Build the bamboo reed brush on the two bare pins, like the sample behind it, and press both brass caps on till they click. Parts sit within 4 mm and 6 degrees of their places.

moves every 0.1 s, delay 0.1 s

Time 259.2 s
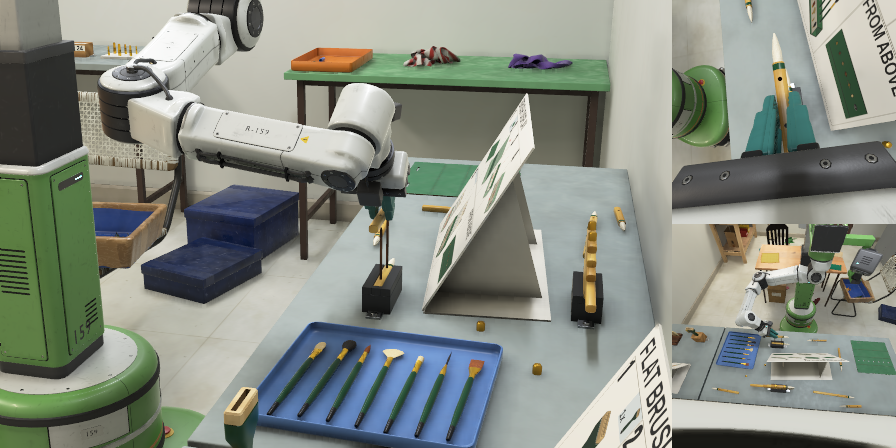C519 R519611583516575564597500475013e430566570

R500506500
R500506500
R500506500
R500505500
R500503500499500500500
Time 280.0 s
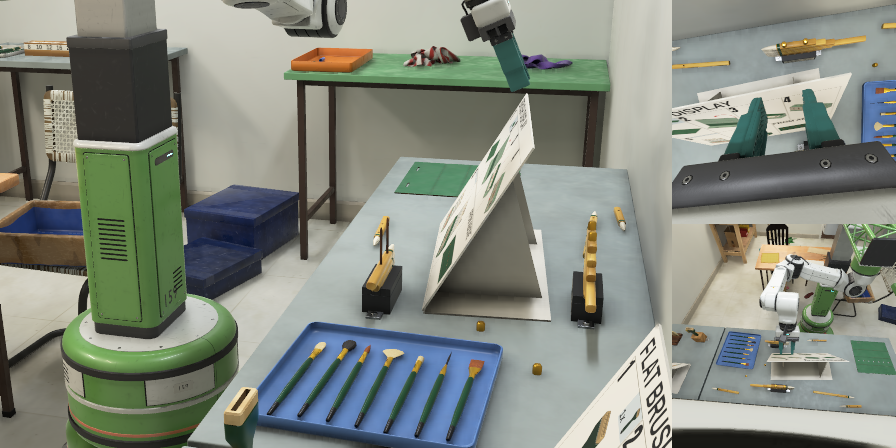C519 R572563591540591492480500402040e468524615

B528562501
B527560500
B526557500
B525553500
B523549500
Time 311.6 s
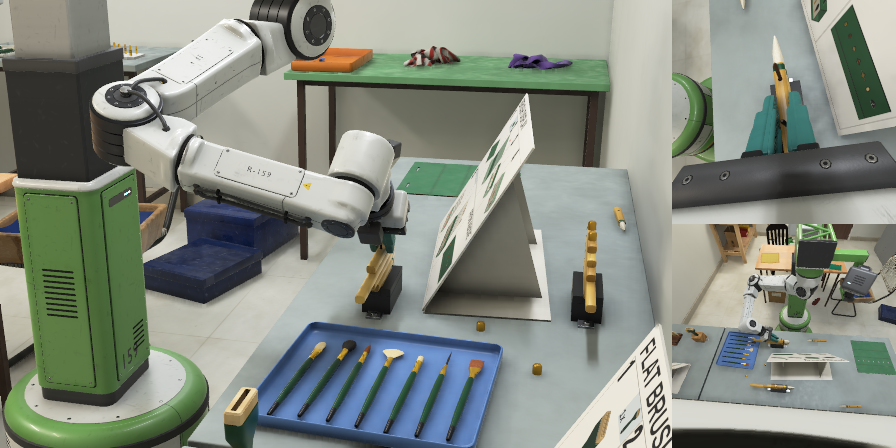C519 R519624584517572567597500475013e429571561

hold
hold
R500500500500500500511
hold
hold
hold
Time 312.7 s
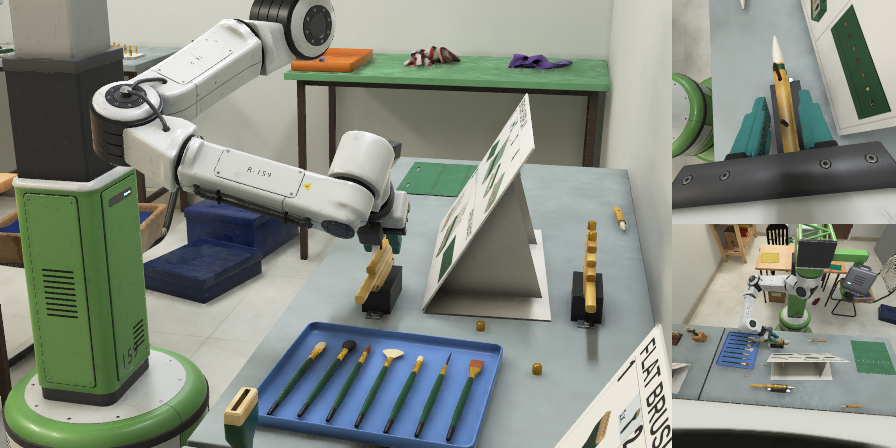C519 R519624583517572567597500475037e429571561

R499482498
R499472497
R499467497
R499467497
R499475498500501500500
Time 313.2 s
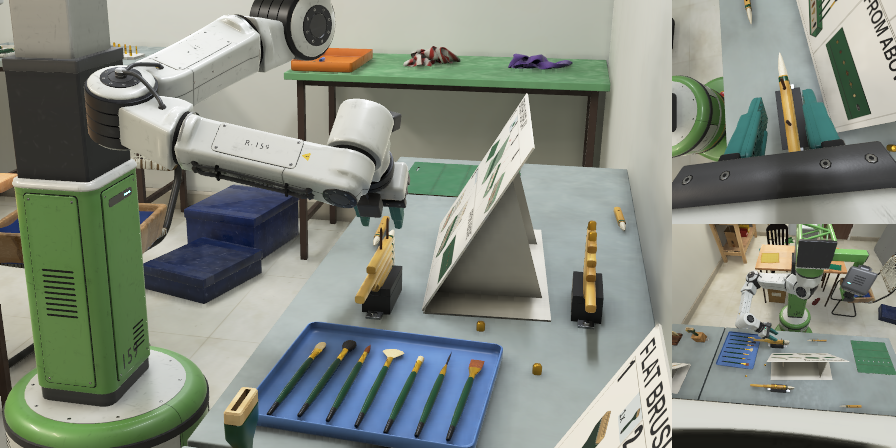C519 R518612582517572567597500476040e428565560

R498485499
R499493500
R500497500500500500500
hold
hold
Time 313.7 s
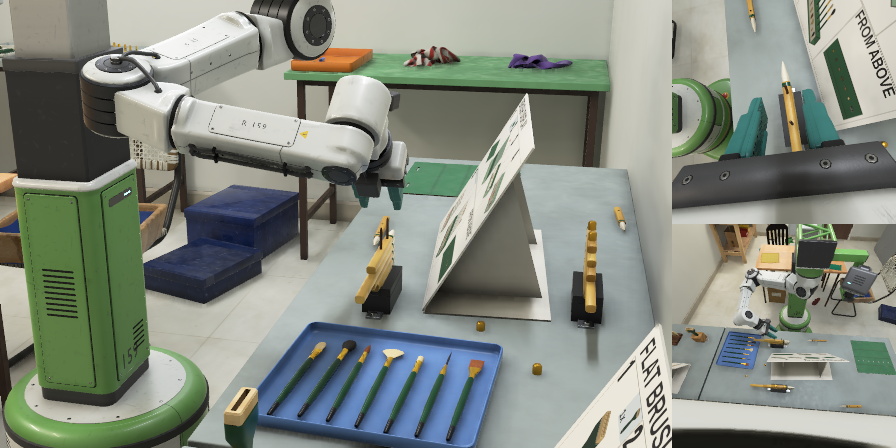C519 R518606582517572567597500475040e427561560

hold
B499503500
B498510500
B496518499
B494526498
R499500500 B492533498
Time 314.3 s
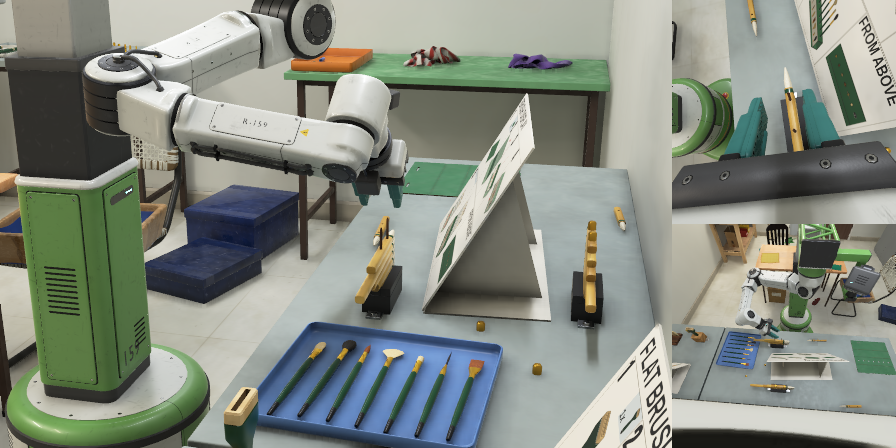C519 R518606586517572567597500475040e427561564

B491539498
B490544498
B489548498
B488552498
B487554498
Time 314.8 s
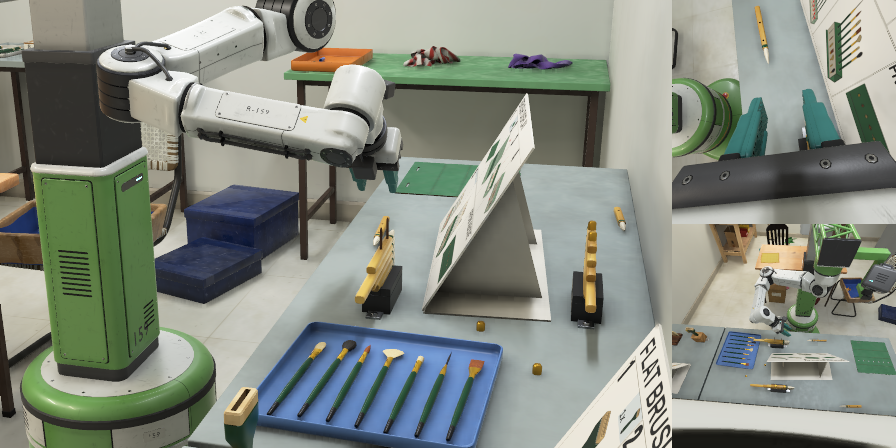C519 R518606608518572567597500474040e426561587

B487554498
B488553497
B488551497
B489547498
B490542498
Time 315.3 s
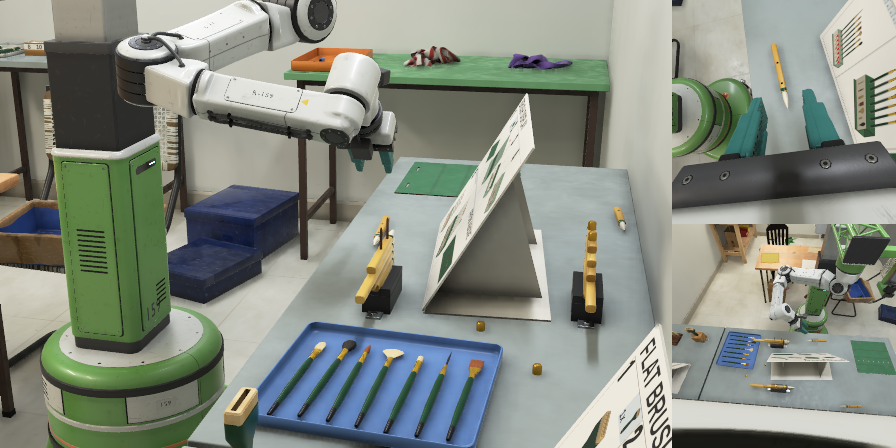C519 R518606637518573566596500473040e426561617

B491537498
B493531499
B494524499
B496516499
B498508500
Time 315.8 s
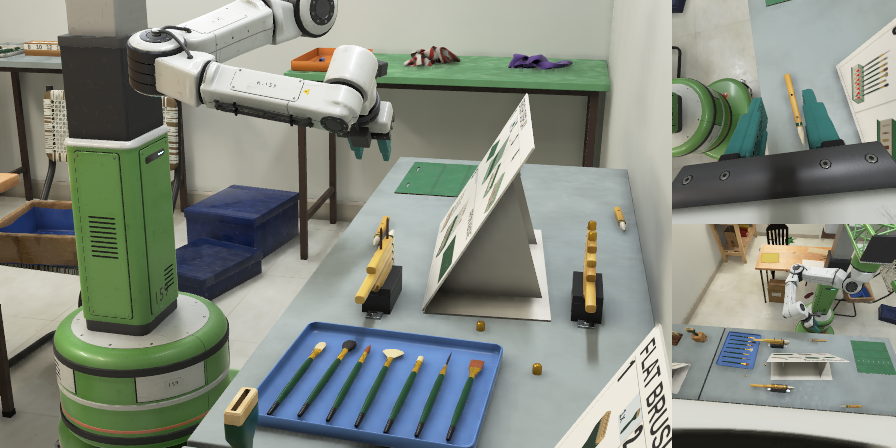C519 R518606656519573566596500472040e426561636

hold
hold
hold
hold
R500504501499499500500
R501510502498499500500
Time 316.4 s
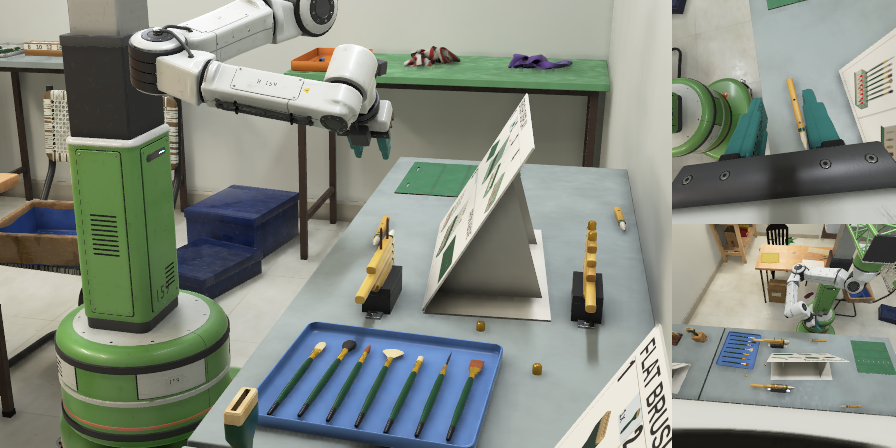C519 R518606658519573566596500472040e426561638

R504519504496497501500
R506528506494496502500
R508537507493495502500
R507542506493496501500
R505540504495498501500
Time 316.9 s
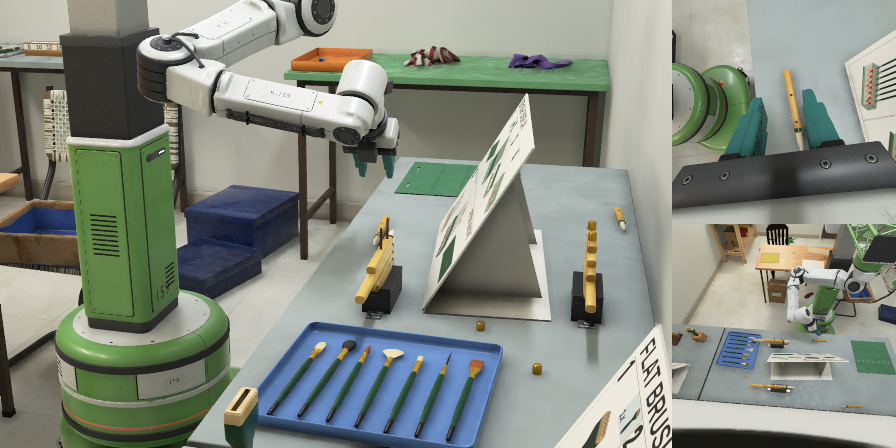C519 R520618660514578561598500478040e430564636

R502534502
R501524500
R500515500
R500506500
hold
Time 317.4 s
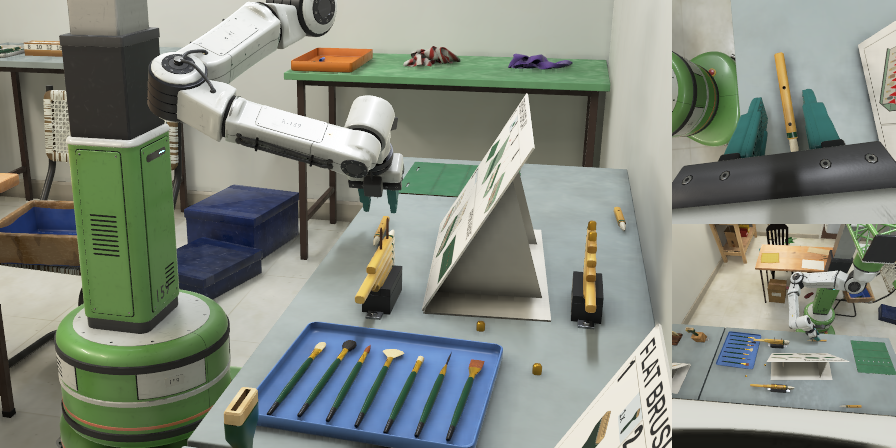C519 R521634661512581558598500480040e434572636

hold
R500503500
R500507500499499500500
R500513501
R500517501500499500484
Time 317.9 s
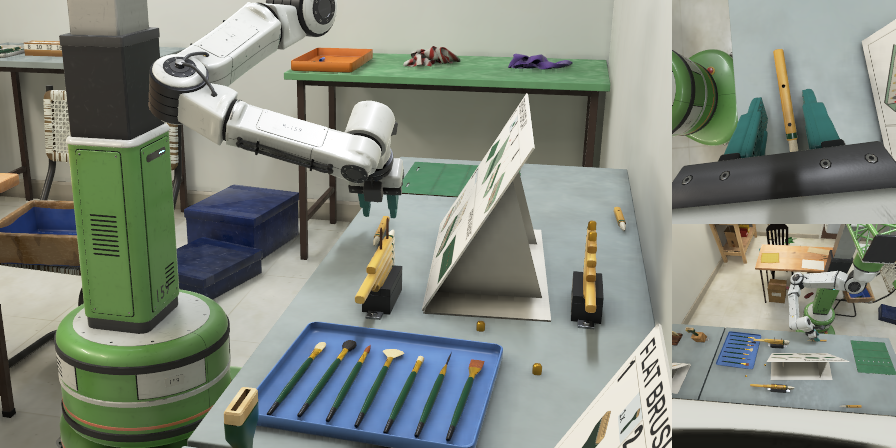C519 R521636661511581557598500480040e434572636

R500517500
R500514500
R500510500
R499508500
hold
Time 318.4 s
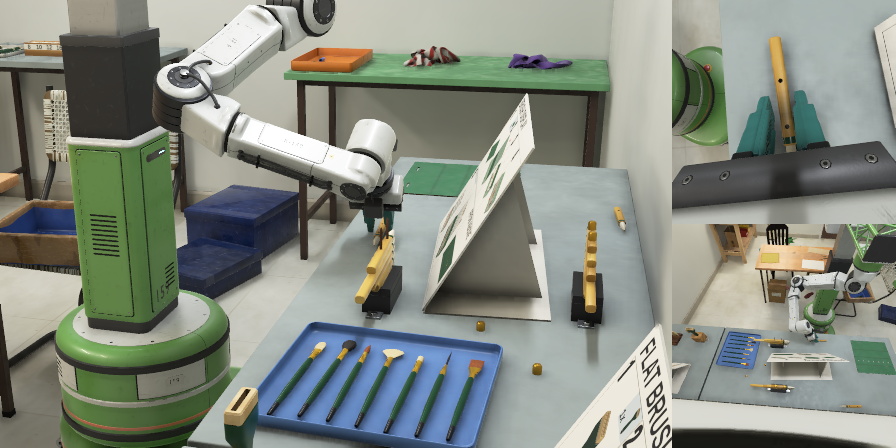C519 R522644662511581558598500481024e435576636

hold
R500500500
R500500500500500500476
hold
hold
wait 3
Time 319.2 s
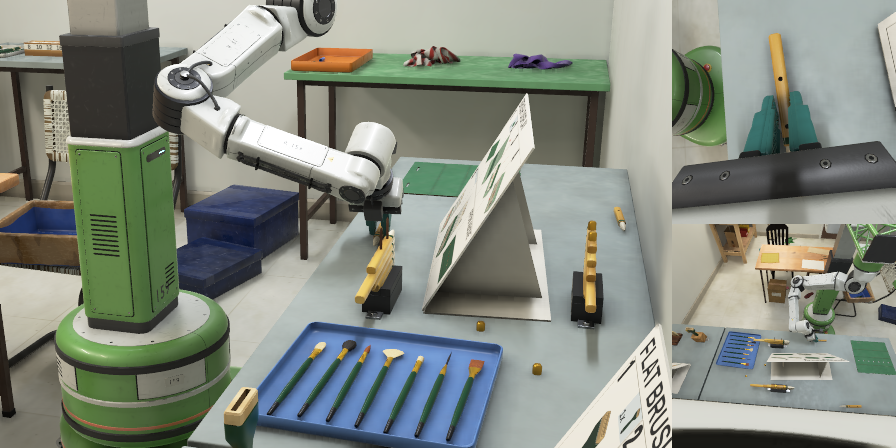C519 R521645661511581558598500481014e435577637

hold
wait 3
R501494499499501500500
R501488497499503500500
R502483493500508500500
R504481489500513500500
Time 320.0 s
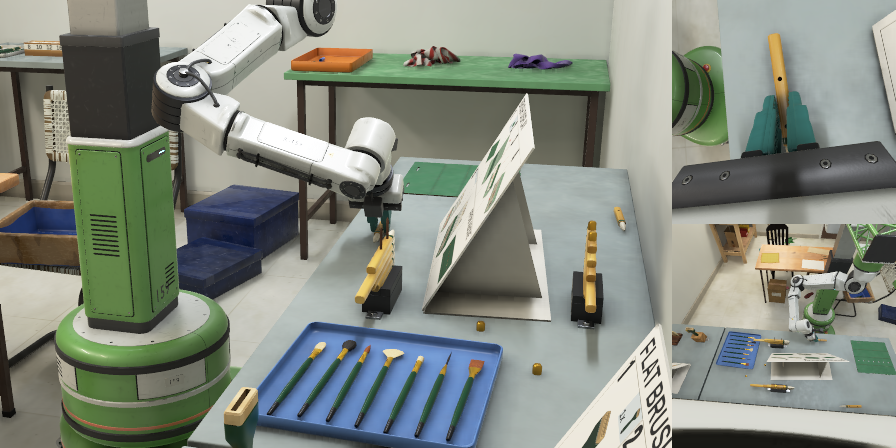C519 R522642661512581557598500479013e435575636

R505480485500517500500
R505482483499519500500
R505483482499520500500
R505484483499520500500
R505485482500520500500
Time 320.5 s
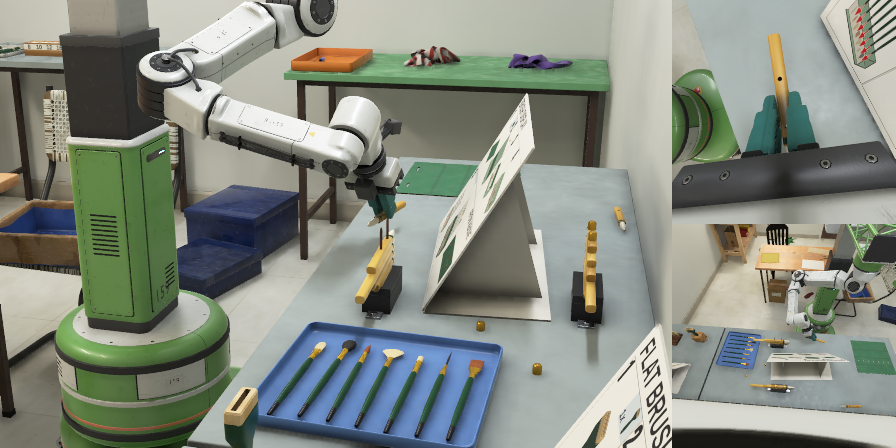C519 R524633653528582550587500451013e428571640

R505487482500520500500e488499510
R505488482499520500500
R504488483499520500500
R503488483499520500500
R504490483500519500500
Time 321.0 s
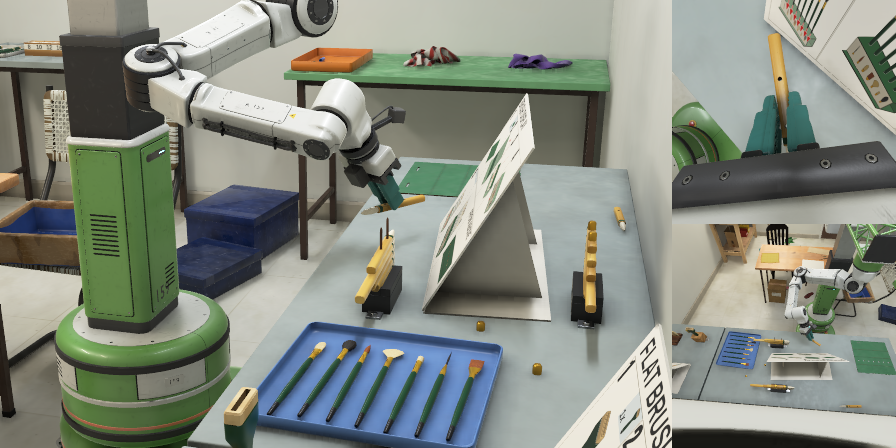C519 R526626644544582536564500423013e421568644

R504490483500519501500
R503490483500520501500
R502491483499520500500
R502491484500520500500
R502492483500520500500
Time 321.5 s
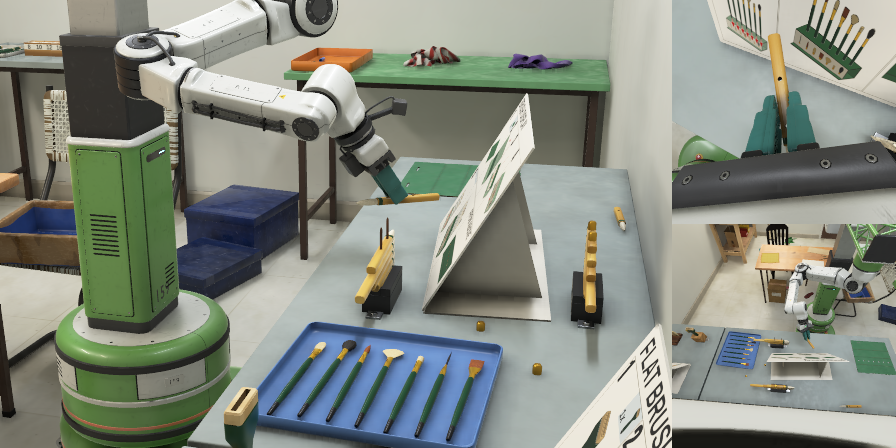C519 R528621635553583518532500405013e418564647

R501492484500520500500
R501493485500520500500
R501493485500520500500
R501494485500520500500
R500494486500520501500e502495497
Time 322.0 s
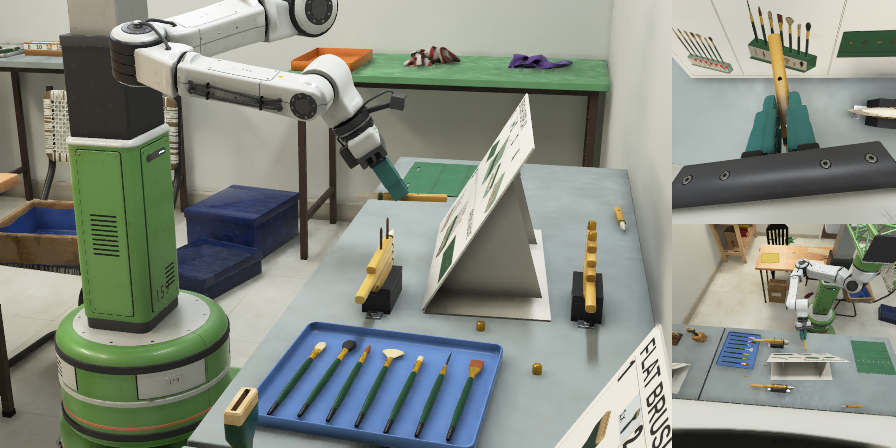C519 R529617626556583498496500400013e416558647

R500494486500520501500e503496496
R500495486499520500500e503496496
R499495486499520500500
R499495487500520500500
R499495488500520500500
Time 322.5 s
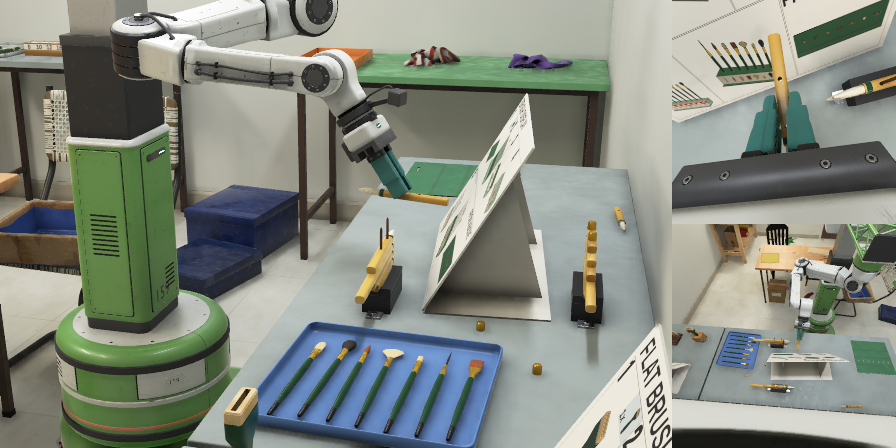C519 R529614619551583478461499408013e418556645

R499496488500520500500
R499496488500520499500
R499496488500520499500
R499497489500520500500
R499496490499520500500
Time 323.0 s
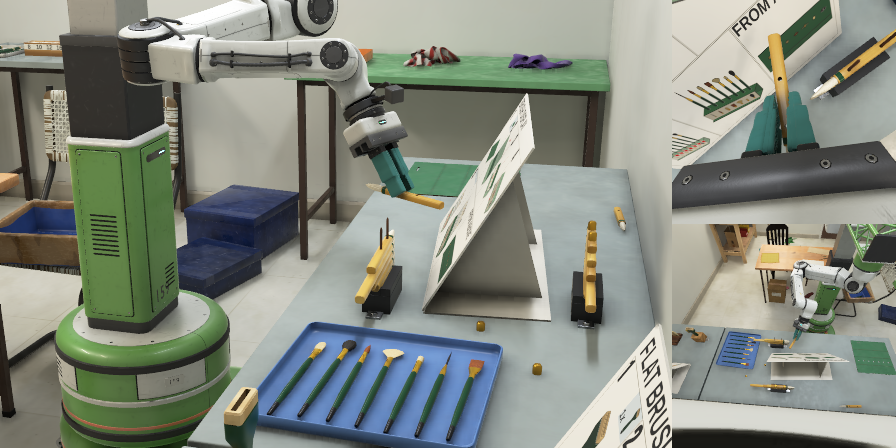C519 R528612612541583461431500428013e422558641

R499496490499520500500
R498496490499520500500
R498497490500520500500
R499497491500520500500
R499497491499520500500
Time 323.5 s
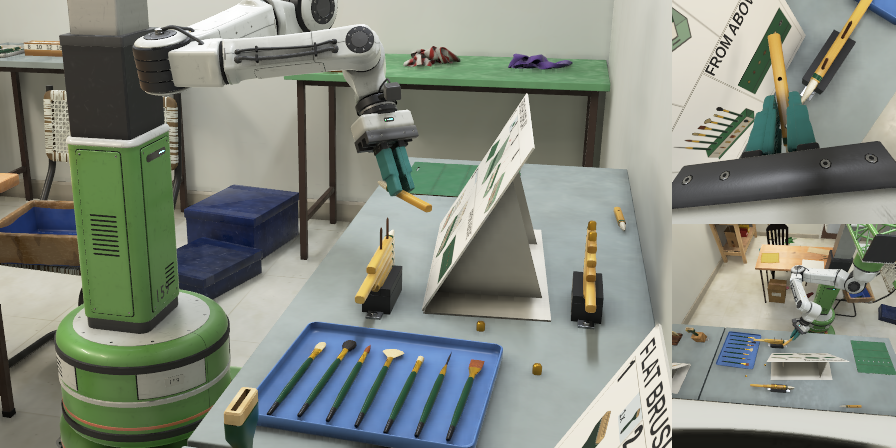C519 R527610607524582449410500457013e430561635

R499497491499520500500
R499497491499520500500
R499497491499520500500
R499497491499520500500e524496487
R498498491499520500500e523484486
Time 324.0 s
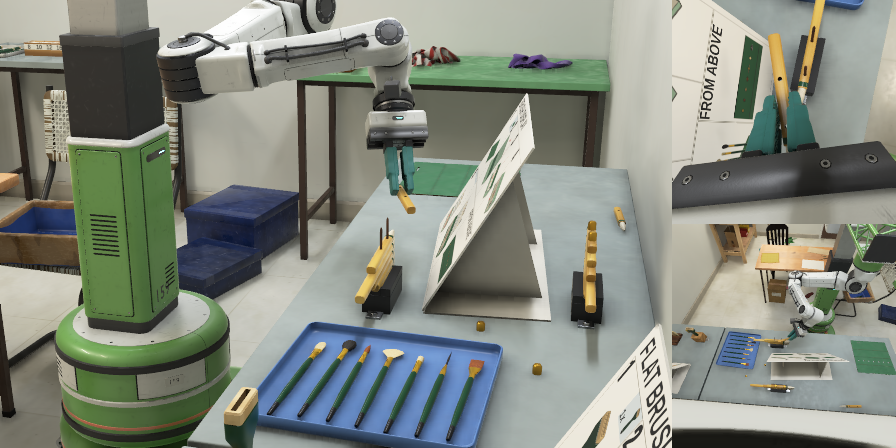C519 R527609602504582442400500492013e442563628

R498499492499518501500e521478486
R499500493500515501500e519477488
R499501493500510500500e513483493
R499501494500506500500e506488496
R499501497500503500500
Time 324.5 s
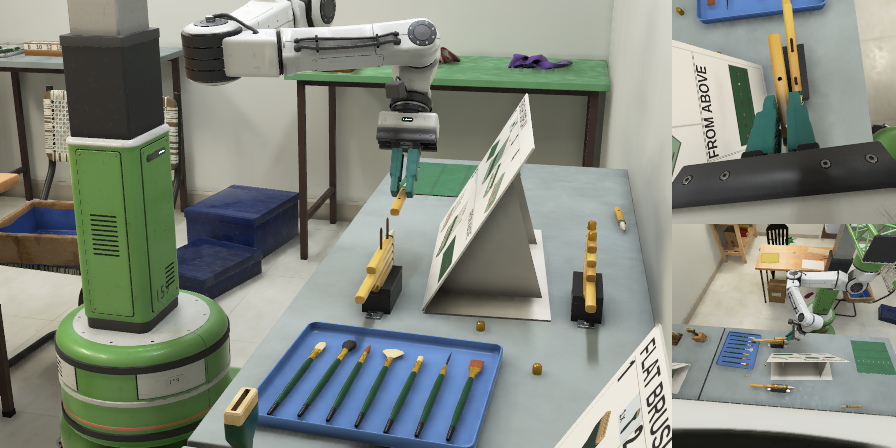C519 R526608598487581443402500522013e452554622

hold
hold
R497501495
R494502490
R489502481
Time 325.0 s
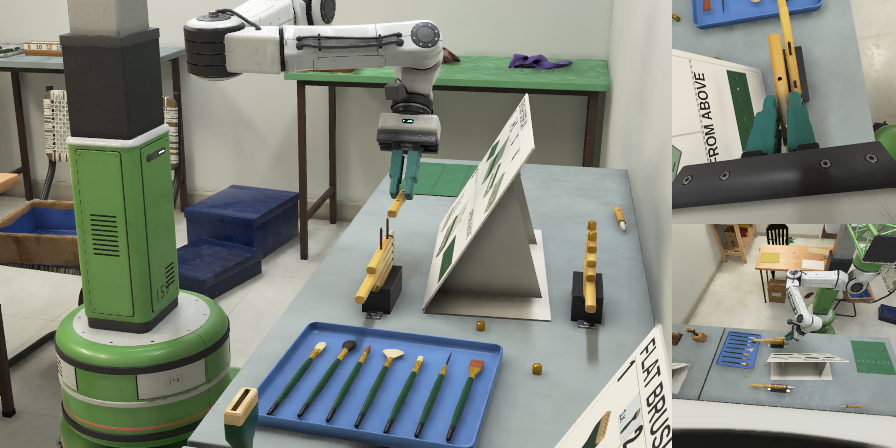C519 R526609596485581443403500524013e452553622

R485503475
R485504476
R489504482499500499500
R495504491
R498504497
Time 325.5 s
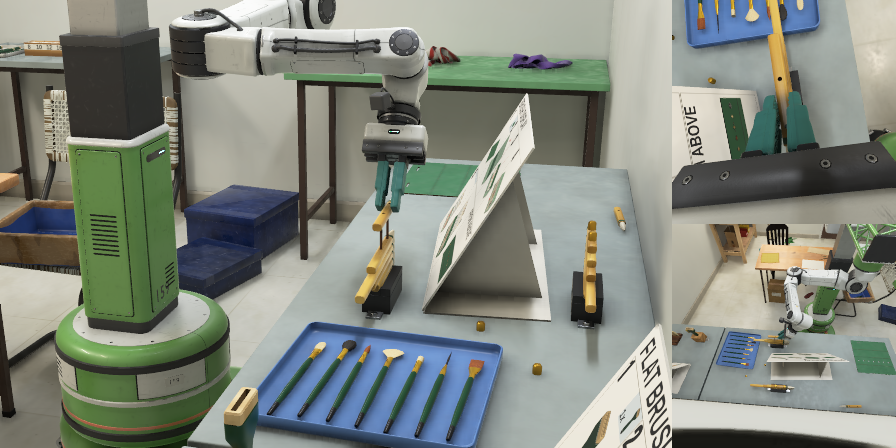C519 R519611586486581443403500524013e446553625

R500505500
R500506500
R500507501
R500508500
R500513500
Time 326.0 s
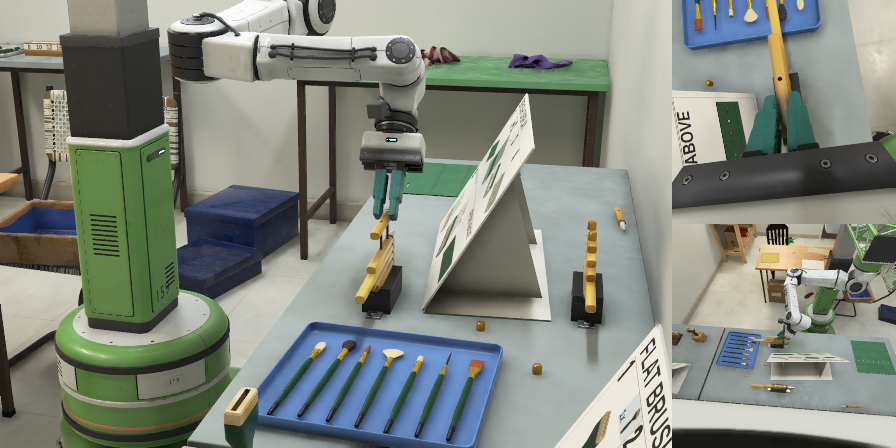C519 R519614585486581443403500524013e445555625

R500517500
R500515500
R500511500
hold
hold
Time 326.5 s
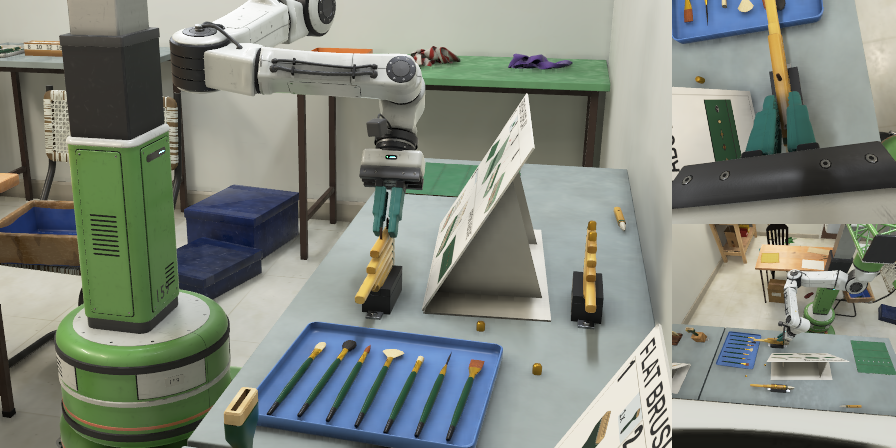C519 R519621585486581443403500524013e446559625

hold
R500500499500500500511
hold
hold
hold
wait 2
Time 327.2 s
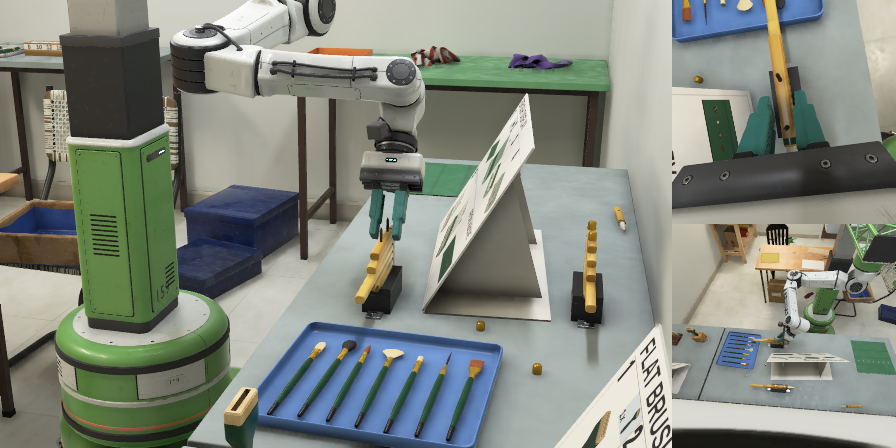C519 R519622585486581443403500525024e446559625

R500497502
R501492505
R502482510
R504471515500500500503
R509463521
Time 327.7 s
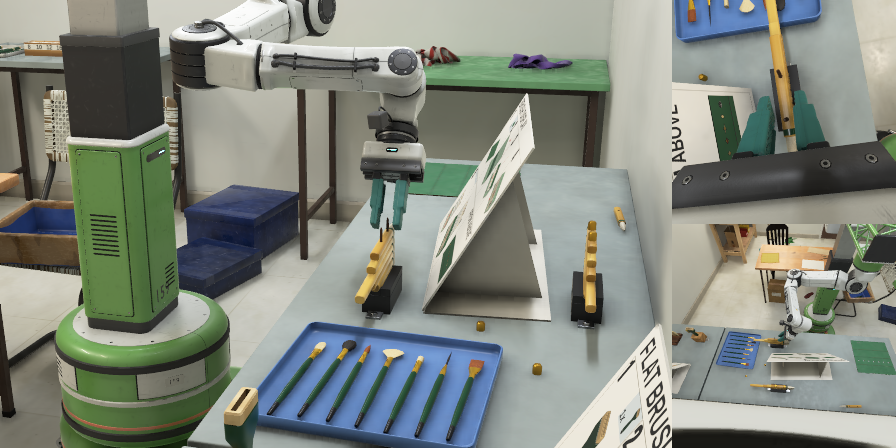C519 R520616588486581443403500524024e446557625

R516459527500498500500e516469492
R525461530500496501500
R532465531499494501500e536452488
R539470531499493500500e544445490
R542470530498492500500e546453493
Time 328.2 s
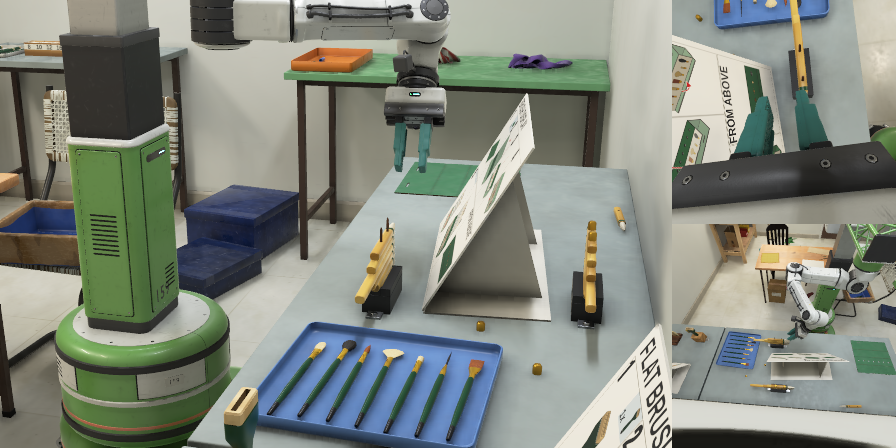C519 R532597602489580441402500518027e455541621

R543472529499492500500e547462497
R544473528498491500500e548464501
R545472526498491500500e547471503
R546471525498491500500
R546471524497490500500
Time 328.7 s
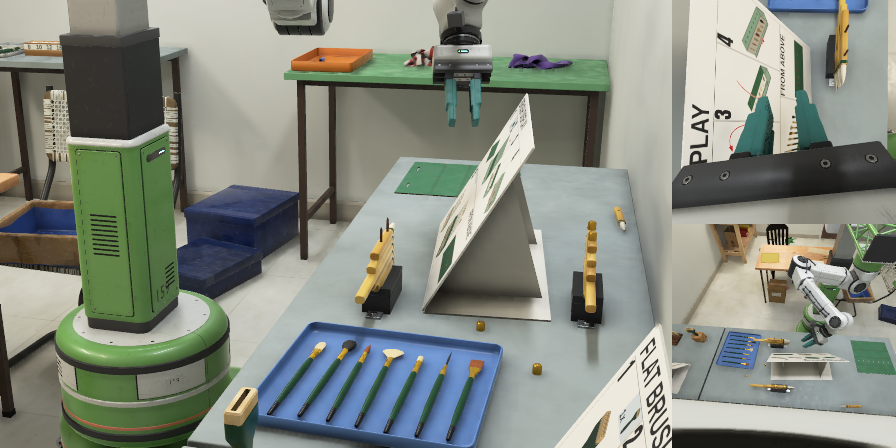C519 R555582617499578437400500503027e480520619

R546472523496490500500
R548476524496491500500
R549482526496492499500
R549489529495493499500
R548497531495495499500
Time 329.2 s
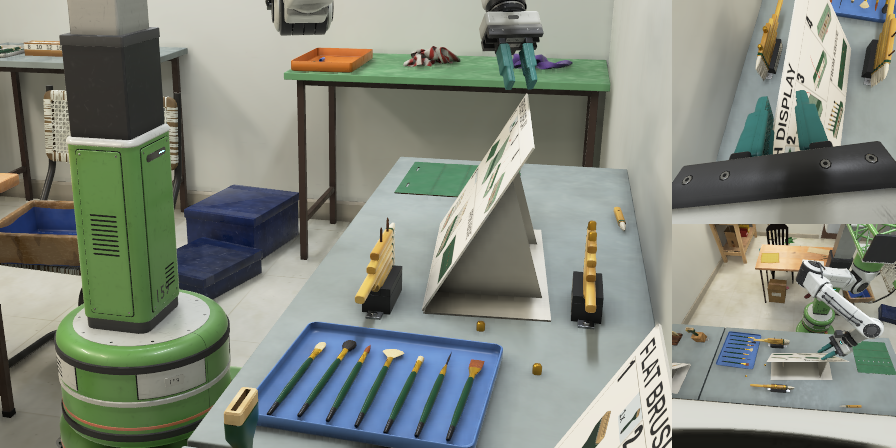C519 R580570630509573433401500486027e504513624

R547505533495497499500
R544511534496498499500
R542516535496499499500
R540520535496500499500
R539524535496500499500e549509536
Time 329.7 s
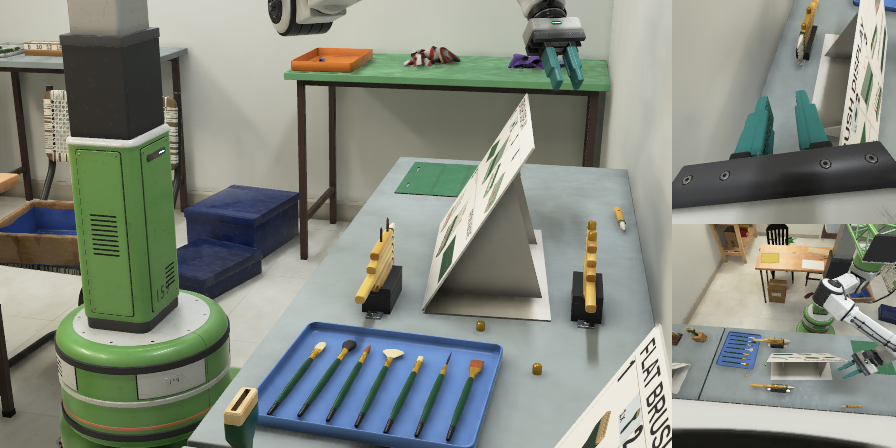C519 R604575648513567427402500482027e533516635

R537527534496501499500e546510539
R535528534496501499500e543512541
R533532533497501499500e540516542
R532535531497501499500e536521542
R530538530497502499500e533522545
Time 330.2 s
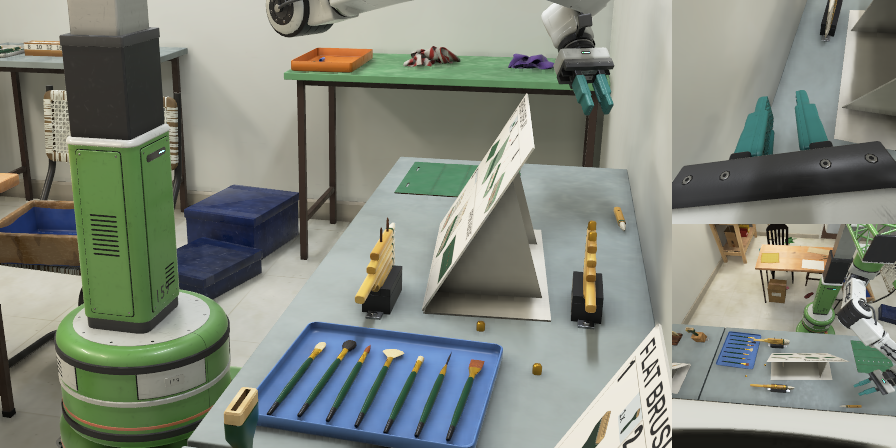C519 R623590665512562423401500485027e558523656

R528541528e529528543
R525543526498501499500e524533541
R521548522498501500500
R518550519498501500500
R514550514
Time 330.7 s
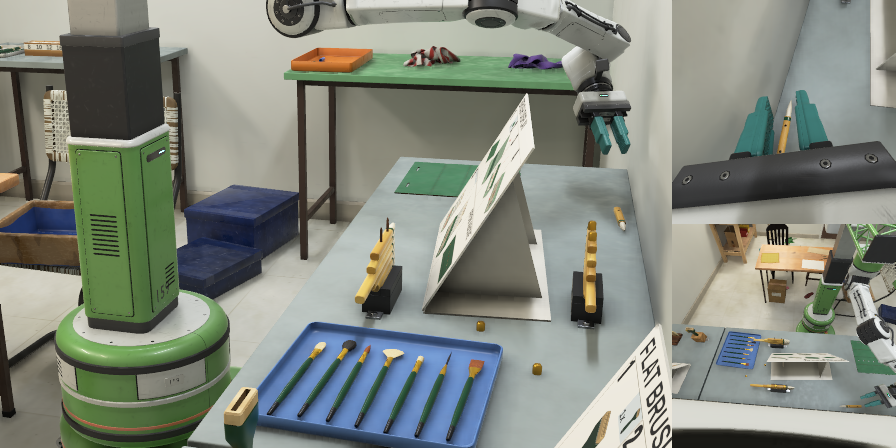C519 R636613679510558419401500488027e572539679

R509547509500500499500
R504537505500500499500
R501525501
R501514501
hold
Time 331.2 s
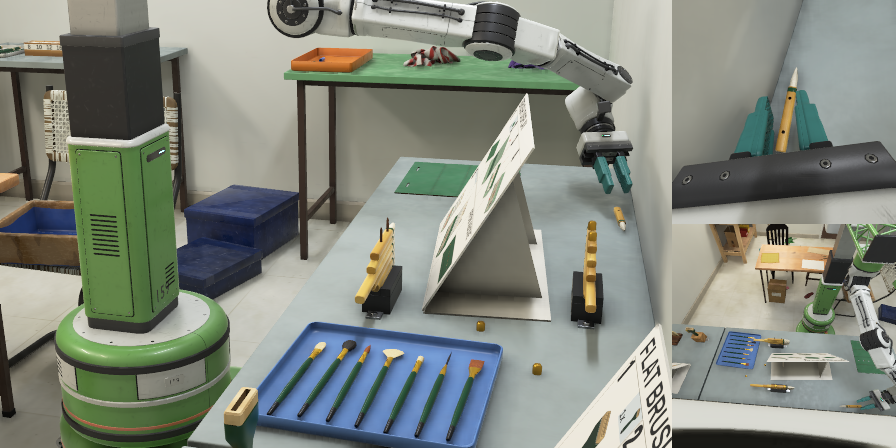C519 R640633682509557419401500489027e575556691

hold
hold
hold
R501503499
R502508498
R503514498
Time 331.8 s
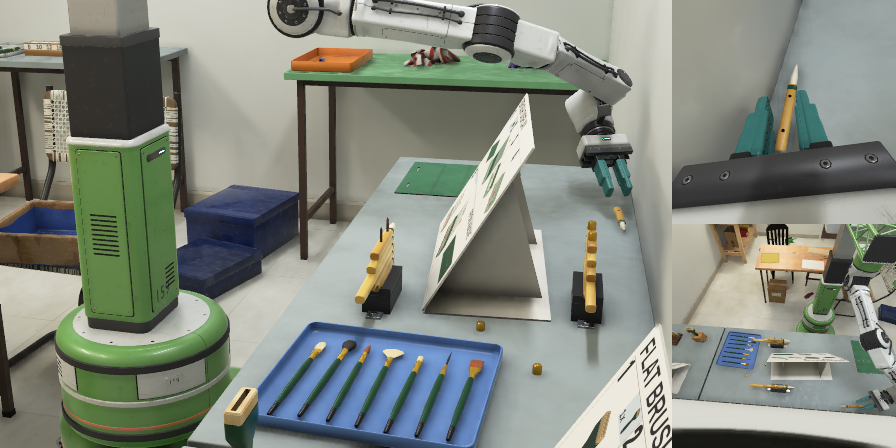C519 R640634682510558419401500489027e575557691

R503517499
R502516500
R500513500
R500510499
R499508500500500500473
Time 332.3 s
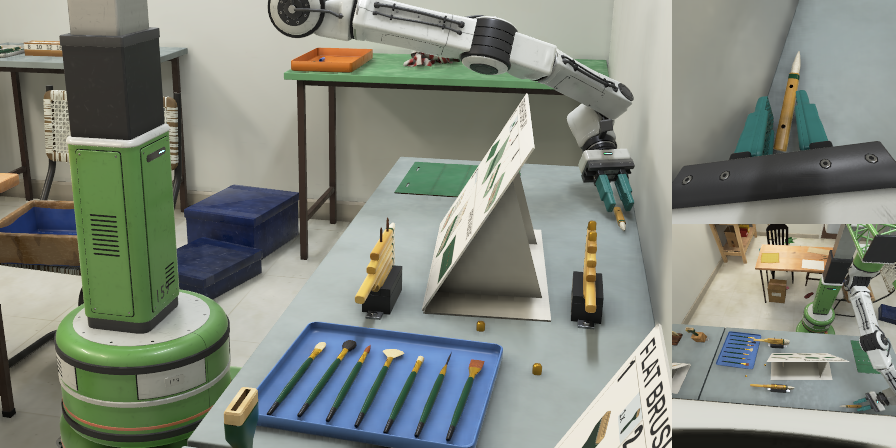C519 R641641682509557419401500489027e575563695

R498505501
R497501501
R497499501
hold
hold
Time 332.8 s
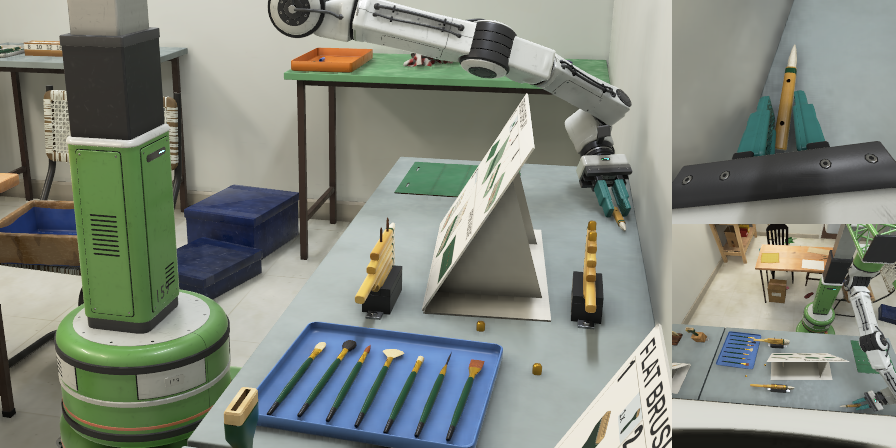C519 R640644682510557419401500489019e574565696

R500500500
hold
hold
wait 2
R497495501
R494488502500499500500
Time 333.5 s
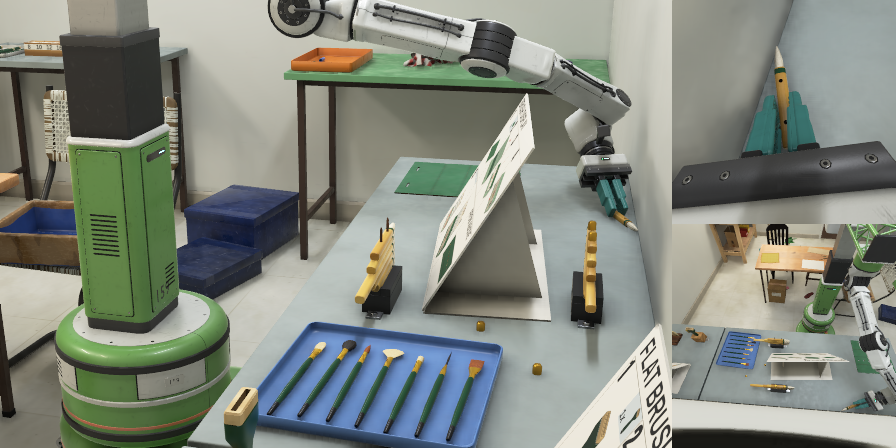C519 R640644682509558419401500489013e574565696

R488476503500498500500
R483466504500497501500
R479457505501494501500
R477451506502491501500
R477449506502487501500
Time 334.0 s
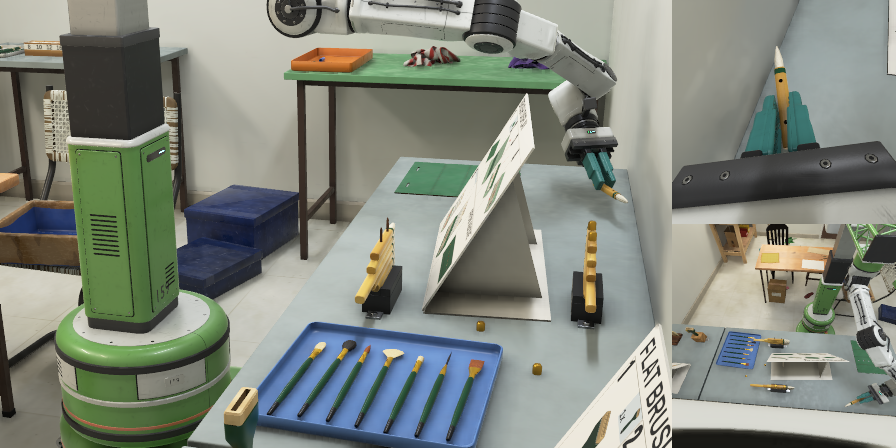C519 R633628684516559420402500481013e574551684

R480451507502483501500
R483456507503481501500
R485460506503481502500
R487464505502481502500
R488467505502480502500
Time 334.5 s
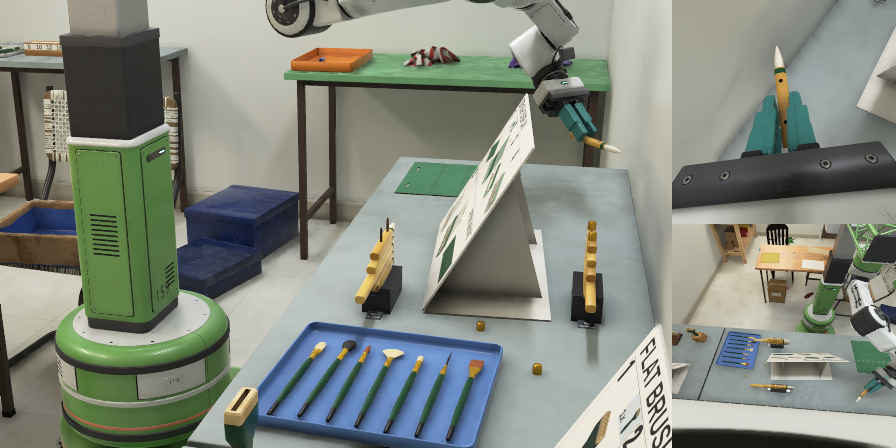C519 R623604688538563432413500451013e566527668

R489470505502480502500e476472476
R490472506502480502500e474485469
R490474506502481502500e472496464
R490474505502481501500e471504463
R489474505501480501500e469503465
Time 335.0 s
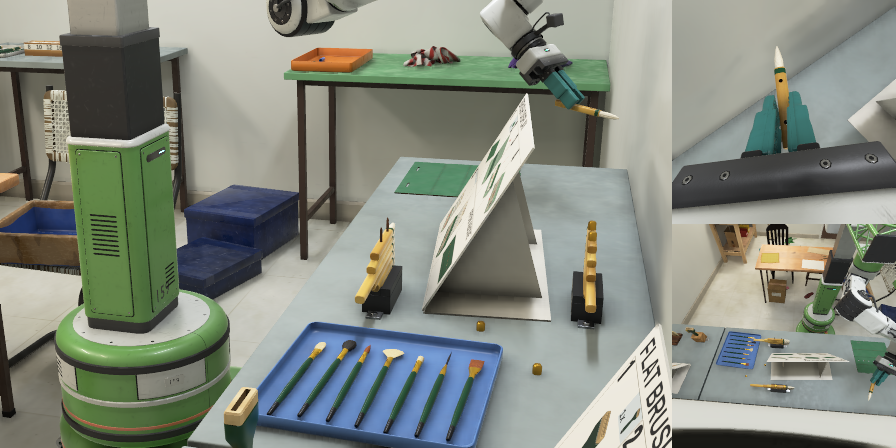C519 R617589691557566452436500423013e553515653

R488474505501480501500e468496471
R487475505501480501500e467500472
R486475506501480501500e466501473
R485477505501480501500e464498476
R484477506500480501500
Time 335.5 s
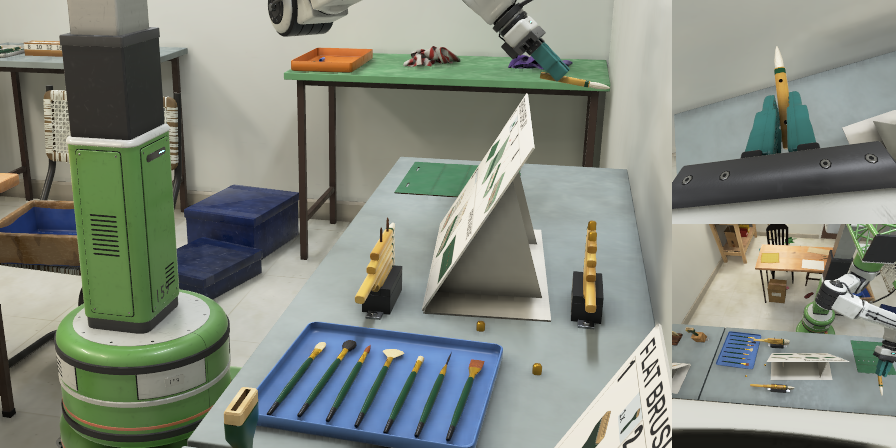C519 R611576694569568476468500405013e536515637

R483479506500480501500
R483481506500480500500
R482483506500480500500
R481486507500480500500
R480489507501480500500
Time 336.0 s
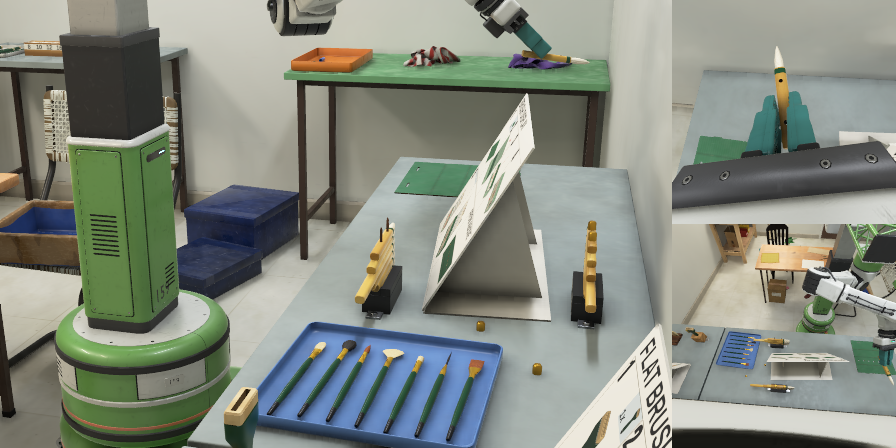C519 R601566697572569502504499400013e516513628

R480492506501480499500
R480496506501480499500
R480500506501480499500
R480505506501480498500
R479510506501480498500
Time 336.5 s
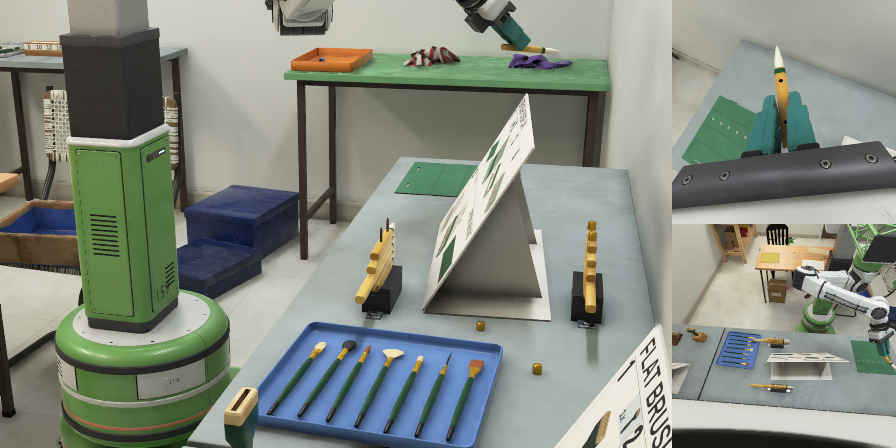C519 R591563700568568529539500408013e500521620

R479515507501479498500
R480518506501480498500
R483520505501482498500
R485520505501485499500
R489516504501489499500
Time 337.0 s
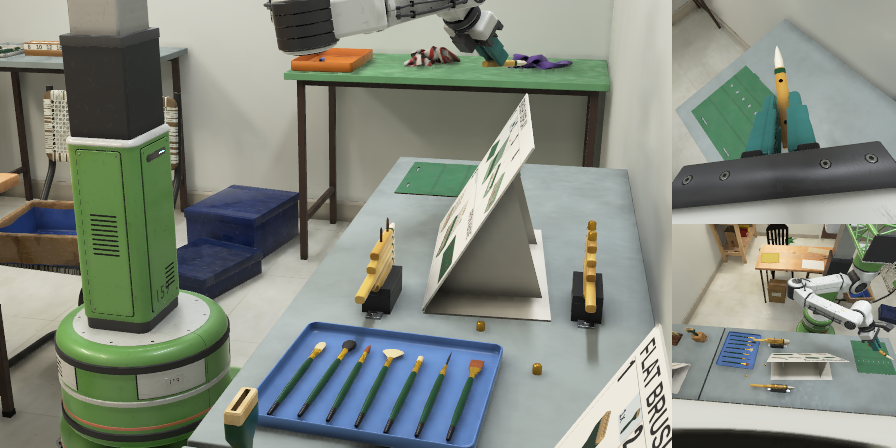C519 R581572703557564552567500426013e489543616

R493510502500493499500
R497504501500496500500
R499501500
hold
hold
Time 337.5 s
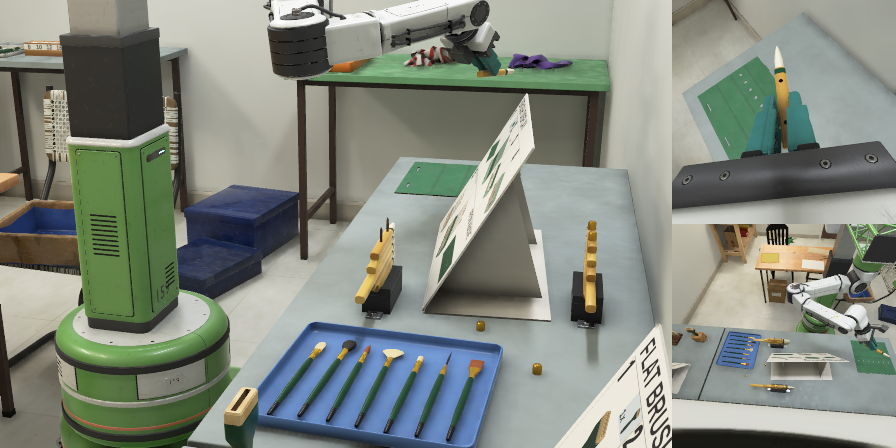C519 R578576704552563557574500433013e487552616

B500499500
B500496500
B499491500
B498486500
B498481500
B498477500
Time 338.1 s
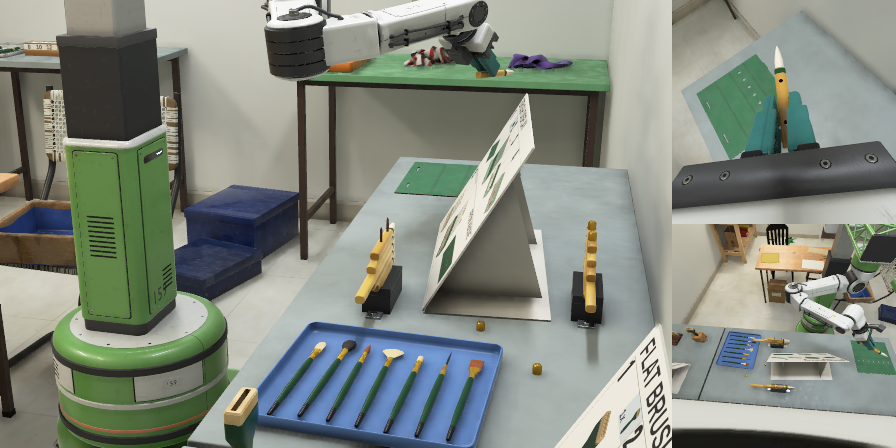C519 R577576701552563557574500433013e485552613

B497473501
B497469501
B496465500
R500500500 B496461500
B496458501
